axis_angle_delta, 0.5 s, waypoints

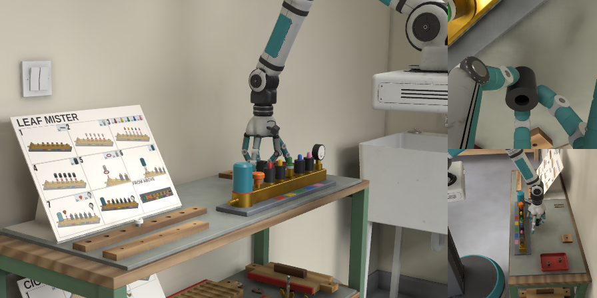R 562 -142 85, 0 0 -100, 98 -19 0, 25, tips 0 -19 145, 100 -33 139, 13 16 146, -13 17 146, -100 -32 139. Camera -163 1670 441, 42 -89 -16, -90 -43 1

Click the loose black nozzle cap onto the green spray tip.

position: -7.5 1.5 7.8; rotation: 0.24 0.97 0.01 0.2; gripper: 1.0; thumb: 0.0 2.7 -1.9; index: -1.0 0.3 0.6; middle: -1.7 -2.0 -1.6; ring: 1.7 -2.3 -1.8; little: 1.0 0.3 0.6
